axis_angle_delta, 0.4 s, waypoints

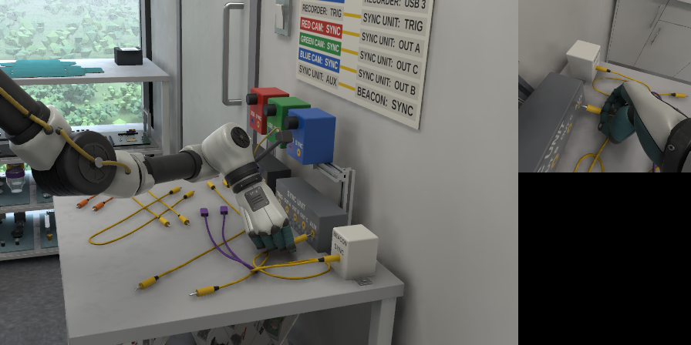R 492 -520 7, 36 -27 -89, -76 -65 -11, 0, tips 16 38 106, 19 52 109, 6 45 62, -10 43 56, -22 42 51. Base. Camera -469 -888 494, 87 39 -31, 42 -91 3

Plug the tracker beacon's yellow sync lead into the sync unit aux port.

position: 0.3 -0.1 0.8; thumb: 0.2 0.8 -0.4; index: 0.2 -0.8 -0.5; middle: 0.0 0.0 0.0; ring: 0.0 0.0 0.0; little: 0.1 -0.1 0.1
base: 0.0 0.0 0.0
